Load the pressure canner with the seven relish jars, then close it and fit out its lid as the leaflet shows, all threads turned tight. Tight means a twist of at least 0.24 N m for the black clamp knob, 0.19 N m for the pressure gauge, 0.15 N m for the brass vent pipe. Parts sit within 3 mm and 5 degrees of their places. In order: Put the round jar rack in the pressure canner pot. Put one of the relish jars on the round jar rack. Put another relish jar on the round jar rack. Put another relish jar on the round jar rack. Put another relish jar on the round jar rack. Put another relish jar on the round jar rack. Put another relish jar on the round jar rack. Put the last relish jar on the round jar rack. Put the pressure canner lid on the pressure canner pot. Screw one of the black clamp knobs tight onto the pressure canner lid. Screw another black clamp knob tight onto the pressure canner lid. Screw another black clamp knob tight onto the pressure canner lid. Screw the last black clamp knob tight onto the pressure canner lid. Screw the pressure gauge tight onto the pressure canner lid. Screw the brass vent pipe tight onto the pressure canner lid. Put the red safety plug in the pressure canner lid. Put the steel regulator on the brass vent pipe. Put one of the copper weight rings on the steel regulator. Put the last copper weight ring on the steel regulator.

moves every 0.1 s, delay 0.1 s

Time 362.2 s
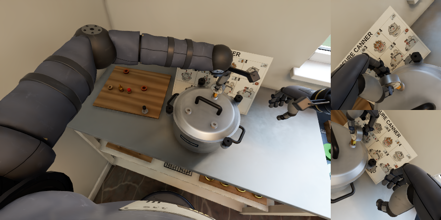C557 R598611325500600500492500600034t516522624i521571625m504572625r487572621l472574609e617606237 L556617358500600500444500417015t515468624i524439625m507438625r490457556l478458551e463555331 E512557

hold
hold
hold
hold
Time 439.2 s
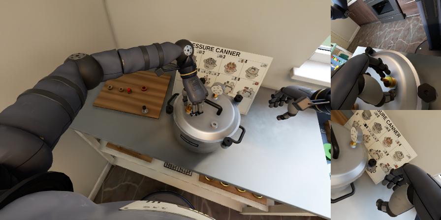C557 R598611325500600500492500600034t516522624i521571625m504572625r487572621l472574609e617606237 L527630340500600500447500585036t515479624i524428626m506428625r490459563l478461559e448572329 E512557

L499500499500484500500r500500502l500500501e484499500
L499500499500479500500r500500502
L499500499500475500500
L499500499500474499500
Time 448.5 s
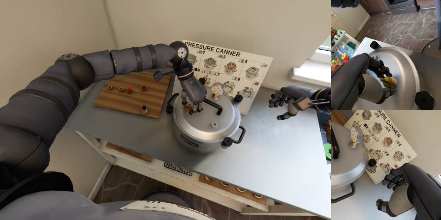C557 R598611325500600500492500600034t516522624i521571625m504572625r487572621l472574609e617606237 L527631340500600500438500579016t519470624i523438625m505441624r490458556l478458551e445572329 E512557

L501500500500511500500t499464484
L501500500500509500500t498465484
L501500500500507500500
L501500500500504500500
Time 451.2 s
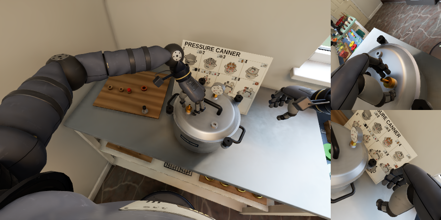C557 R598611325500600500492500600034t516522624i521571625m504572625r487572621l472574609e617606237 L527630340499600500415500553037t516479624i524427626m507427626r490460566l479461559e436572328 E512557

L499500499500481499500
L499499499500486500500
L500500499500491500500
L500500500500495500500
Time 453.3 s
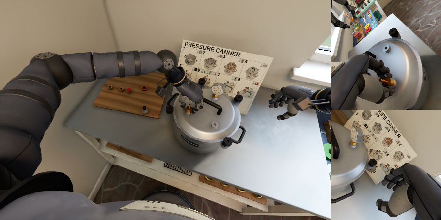C557 R598611325500600500492500600034t516522624i521571625m504572625r487572621l472574609e617606236 L527631340500600500405500532017t516470624i525439625m506438625r490460562l479460556e430570327 E512557

L501499501500513500500t503464484i496517493l500500498
L501500501500516500500t503462483i496518493m499518491r500499497l500499498
L501500501500518500500t501462482l500499498
L501499501501518500500i496519492r500499498l500499498
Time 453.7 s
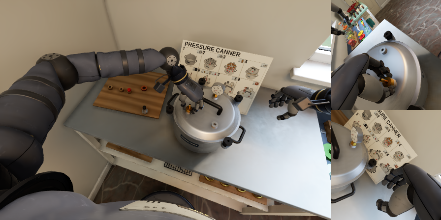C557 R598611325500600500492500600034t516522624i521571625m504572625r487572621l472574609e617606237 L527631340500600500413500550016t519470625i525439625m505439625r490459558l478459553e435572328 E512557

L502499501501518500500r500499498
L502499501500517500500
L502499501500516500500t497464483r500499499
L502499501500514500500e514496502
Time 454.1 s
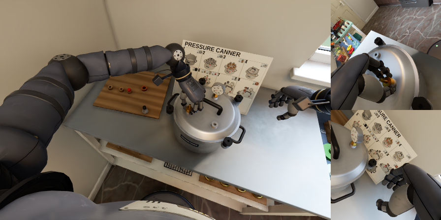C557 R598611325500600500492500600034t516522624i521571625m504572625r487572621l472574609e617606237 L527631340500600500426500568015t521469624i524438626m504440625r490458556l478459551e440572328 E512557

L502499501500512500500t493464483i497521491m502515492r500499499
L502499501500510500500
L502499501500507500500
L501499500501505500500t491464483i494519492m500515493
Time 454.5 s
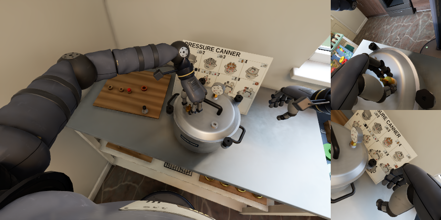C557 R598611325500600500492500600034t516522624i521571625m504572625r487572621l472574609e617606237 L527631340500600500440500580014t523469624i527439625m506440625r490457556l478459551e446571329 E512557

hold
Lt489464483m499514493
hold
Lt488464483
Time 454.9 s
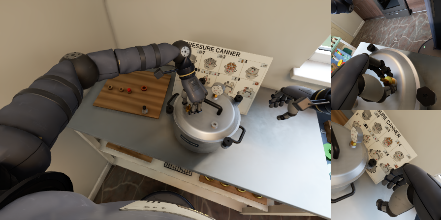C557 R598611325500600500492500600034t516522624i521571625m504572625r487572621l472574609e617606237 L527631340500600500442500582015t523469624i526438625m506440625r490457556l478459551e446571329 E512557

Lt493466485i495517493m500513493
Lt493485495i497508497m500506497
Lt500501500i501500500m500499500
Lt500502500i500499500m500498500
Lt500503500i500498500m500497500
Lt499503500i500496500m500496500
Lt496508500i500491500m500491500r500502502l500501502
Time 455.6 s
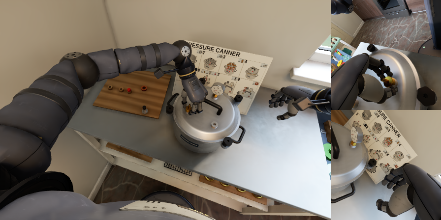C557 R598611325500600500492500600034t516522624i521571625m504572625r487572621l472574609e617606237 L527630340500600501443499582021t524473624i527436626m506437625r490457556l478459551e446571329 E512557

Lt494507500i498492500m500491500r500502506l501502505
Lt494504500r500501505l500501504
Lt496501500r500501503
Lt497500500i499500500r500500502l500500502
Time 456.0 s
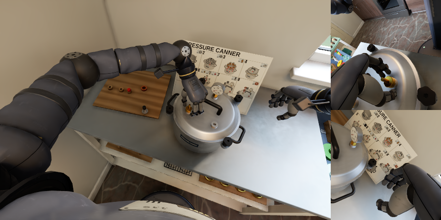C557 R598611325500600500492500600034t516522624i521571625m504572625r487572621l472574609e617606237 L527630340500600501443499582036t517479624i525428626m506428625r490459561l478460555e447571329 E512557

Lr500500502
Lr500500502
Lr500500502l500500502
Lr500500502
Lt500499500r500500502
Lr500500502l501500501
hold
L500500500499495500500
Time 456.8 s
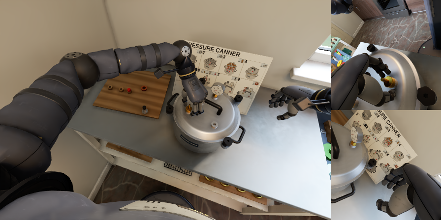C557 R598611325500600500492500600034t516522624i521571625m504572625r487572621l472574609e617606237 L527630340500600501443499582036t515479624i524428626m506427625r490460566l479460559e447571329 E512557

L499500499499488500500
L498500499500481500500
L497500498501476500500
L498500498500477499500e476497498
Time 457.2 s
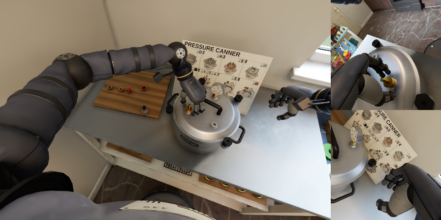C557 R598611325500600500492500600034t516522624i521571625m504572625r487572621l472574609e617606237 L527630340500600500427500569036t515479624i524428626m506427625r490460566l479460559e442572328 E512557

L499500498500482499500
L500499500500489500500
L500500500
hold
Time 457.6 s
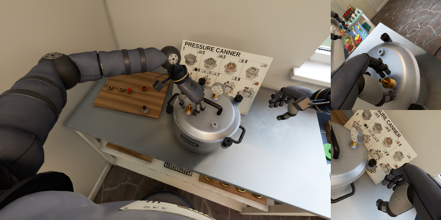C557 R598611325500600500492500600034t516522624i521571625m504572625r487572621l472574609e617606237 L527630340500600500414500550036t515479624i524428626m506427625r490460566l479460559e435571328 E512557

hold
Lt500498500i500503500m500501500
Lt500495500i500506500m500505500
Li500506500
Lt500495500i500506500m500505500
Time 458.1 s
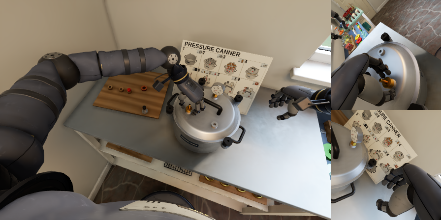C557 R598611325500600500492500600034t516522624i521571625m504572625r487572621l472574609e617606237 L526630340500600500414500550032t515477624i524431626m506429625r490460566l479460559e434571328 E512557

Lt500496500i500506500m500505500
Lt500496500i500506500m500505500
Lt499501500i500506500m500505500
Lt500497499i499503499m500501499
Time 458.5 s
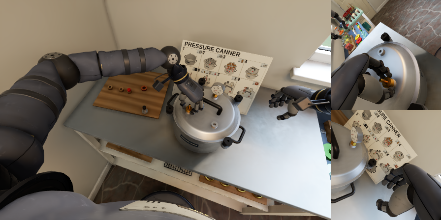C557 R598611325500600500492500600034t516522624i521571625m504572625r487572621l472574609e617606237 L526630340500600500414500550021t516473625i524437626m506435625r490460566l479460559e434571328 E512557

Lt502476492i497512495m500510495r500500498l500500499
Lt505458481i496520491m499518491r500500497l500500497
Lt507451472i496525488m499522488
Lm499522488r500500497l501500498
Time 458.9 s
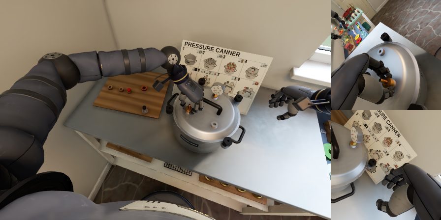C557 R598611325500600500492500600034t516522624i521571625m504572625r487572621l472574609e617606237 L526631340500600500414500550016t516470624i524439625m505437624r490460564l479460557e434571328 E512557

Li496527487m500523488r500500497l501499498
L501499501500503500500l501499498
L501500501500508500500t506453472r500500497l500500498
L500500500500513500500l500500498
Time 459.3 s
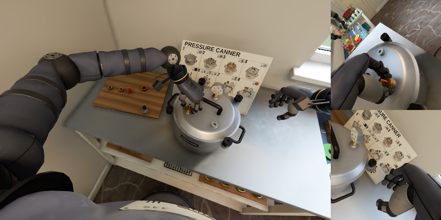C557 R598611325500600500492500600034t516522624i521571625m504572625r487572621l472574609e617606237 L526630340500600500415500553016t517470624i523439625m508437625r491460561l479460555e435571328 E512557

L500500500500515500500r499500497l500500498
L500500500500516500500
L500500500500516500500t501453472r500499498l500499498
L500500500500514500500
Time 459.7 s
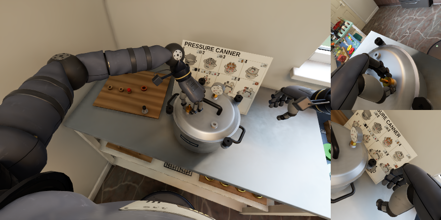C557 R598611325500600500492500600034t516522624i521571625m504572625r487572621l472574609e617606237 L526631340500600500427500568016t521470624i523439626m507439624r490460558l479460552e440572328 E512557

L499499500500512500500
L499499500500509500500t496453472m498520489r499499499
L499500500500506500500
hold
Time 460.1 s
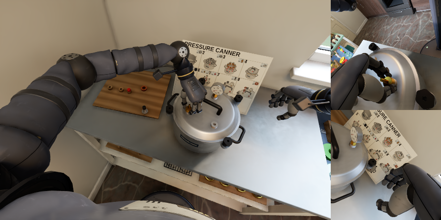C557 R598611325500600500492500600034t516522624i521571625m504572625r487572621l472574609e617606236 L526631340500600500439500579015t523469624i523438626m506440624r490459557l479459551e444572329 E512557

L501499500t496455473r500498499
hold
hold
L502499501501505500500t496455474
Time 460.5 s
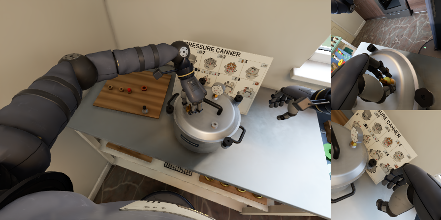C557 R598611325500600500492500600034t516522624i521571625m504572625r487572621l472574609e617606237 L526631340500600500441500581014t521468624i523438626m502440624r490457556l478459551e445572329 E512557

L502499501501510500500
L502499501500510500500t494455474
L502499501500508500500e510495502
hold
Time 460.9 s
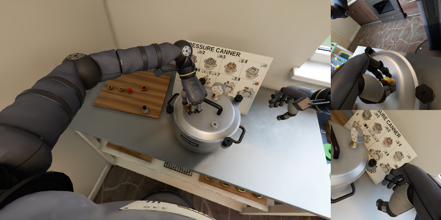C557 R598611325500600500492500600034t516522624i521571625m504572625r487572621l472574609e617606237 L526631340500600500451500587013t521468623i522438626m502441624r490457556l478459551e449571329 E512557

Lt492456474i496529486m503519489
hold
hold
Li494527488
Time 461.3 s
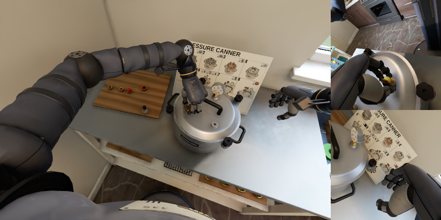C557 R598611325500600500492500600034t516522624i521571625m504572625r487572621l472574609e617606237 L527630340500600500452500588014t522468624i525439626m504440624r490457556l478459551e449571329 E512557

hold
L501499499500504500500
L501499499500507501500
L501499499500509501500
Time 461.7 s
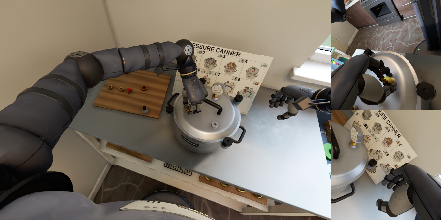C557 R598611325500600500492500600034t516522624i521571625m504572625r487572621l472574609e618606237 L527630340501600500454500589014t522468624i525438626m505440624r490457556l478459551e450571329 E512557

L501499499500508501500
L501499499500506500500
hold
hold
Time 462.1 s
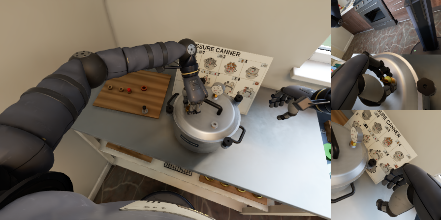C557 R598611325500600500492500600034t516522624i521571625m504572625r487572621l472574609e617606237 L527630340501600500462501592014t523468624i525438626m505440624r490457556l478459551e452570329 E512557

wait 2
Lt496476491i497515495m500510495
Lt500499500i500501500m500501500
Lt500501500i500498500m500498500
L500500500t499502500i500497500m500496500
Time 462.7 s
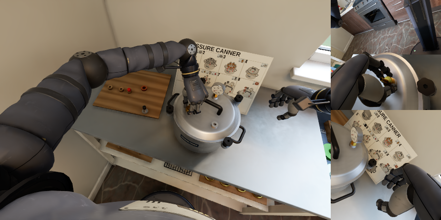C557 R598611325500600500492500600034t516522624i521571625m504572625r487572621l472574609e617606237 L527630340501600500462501593016t524470624i525437626m504440625r490457556l478459551e453570329 E512557

Lt498502499i500496499m500496500
Lt496506499i499492499m500492500r500501502l500501502
Lt493513500i499488499m501487500r500504503l501503503
Lt493511501i499491500m501490501r500501505l500502505
